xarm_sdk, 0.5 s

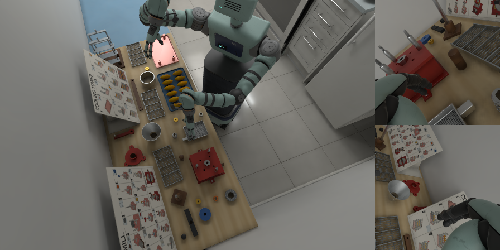R 517 -219 358, 0 0 -100, 100 0 0, 81, tips 13 -10 103, 18 89 104, 3 90 105. L 686 70 68, 14 -10 -99, -58 -81 0, 81, tips 13 23 97, 18 -102 97, 3 -102 98. Base. Camera 985 306 1047, -31 -24 -92, -56 83 -3
right.set_servo_cartesian([517.2, -218.6, 357.7, -179.9, -0.1, 90.0])
right.set_gripper_position(850)
right.move_thumb(12.6, -10.3, 103.3)
right.move_index(17.8, 89.0, 104.3)
right.move_middle(3.4, 89.6, 105.3)
left.set_servo_cartesian([685.7, 69.9, 68.4, -179.7, -9.8, -35.5])
left.set_gripper_position(850)
left.move_thumb(13.2, 22.8, 96.8)
left.move_index(17.6, -101.5, 96.8)
left.move_middle(3.3, -101.8, 97.9)
base.move(0.0, 0.0, 0.0)

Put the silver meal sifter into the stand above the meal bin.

right.set_servo_cartesian([517.5, -218.5, 357.4, -179.9, -0.1, 90.0])
left.set_servo_cartesian([686.1, 70.5, 16.1, -180.3, -10.1, -35.9])
left.move_thumb(12.9, 22.9, 96.7)
left.move_index(17.6, -101.7, 96.7)
left.move_middle(3.3, -101.0, 98.0)
base.move(0.0, -0.1, 0.0)
